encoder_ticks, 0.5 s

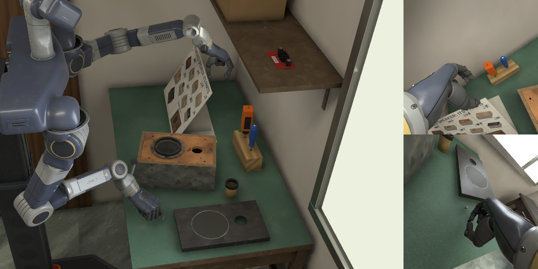R joints 13 -22 -45 97 -53 -66 73, 324 -88 21, 3 -2 -100, 86 -50 4, 0, tips 19 36 106, 19 55 108, 6 44 66, -10 41 59, -22 40 54. L joints 45 80 -65 69 59 -73 18, 650 309 353, 0 0 -100, -100 1 0, 52, tips 15 -13 125, 24 -80 125, 6 -80 126, -10 -40 66, -21 -39 59. Torso joints 701. Base. Camera 156 -1340 1415, 20 76 -62, 97 -22 6
2196,1795,1538,3157,1441,1297,2882,0,19,36,106,19,55,108,6,44,66,-10,41,59,-22,40,54,2562,2955,1303,2837,2723,1212,2255,52,15,-13,125,24,-80,125,6,-80,126,-10,-40,66,-21,-39,59,701,0,0,2048

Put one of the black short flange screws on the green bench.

2194,1799,1548,3108,1428,1329,2920,0,20,39,105,20,52,107,6,45,66,-10,41,59,-21,40,54,2563,2955,1303,2838,2723,1212,2255,53,14,-13,125,24,-80,125,6,-81,126,-10,-40,66,-21,-39,59,701,0,0,2048
